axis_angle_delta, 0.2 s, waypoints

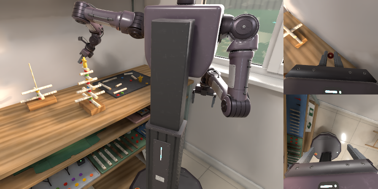R 307 -105 23, 0 0 -100, 0 -100 0, 110. L 212 788 220, -18 64 -74, 97 26 0, 21. Base. Camera -751 -184 611, 80 39 -47, 43 -90 -1

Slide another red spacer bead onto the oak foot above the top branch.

right position: 0.0 0.0 0.0; rotation: 0.67 -0.74 0.07 0.1
left position: -9.2 3.1 3.5; rotation: -0.01 -0.01 1.00 11.3; gripper: 0.0
base: 0.0 0.0 0.0
